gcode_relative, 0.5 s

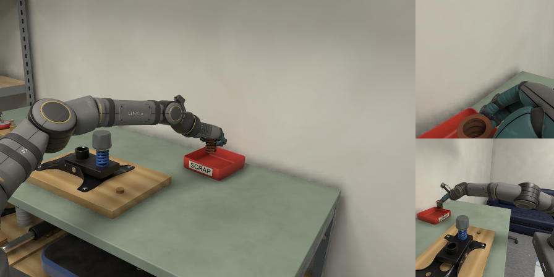R 771 -90 109, 71 22 -67, 30 -95 0, 29, tips 12 16 105, 19 57 106, 3 58 105. Base. Camera -194 -507 493, 86 38 -34, 43 -90 7

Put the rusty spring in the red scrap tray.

G91 G1 X13.1 Y3.5 Z-55.6 A0.0 B0.0 C0.0 S14.4
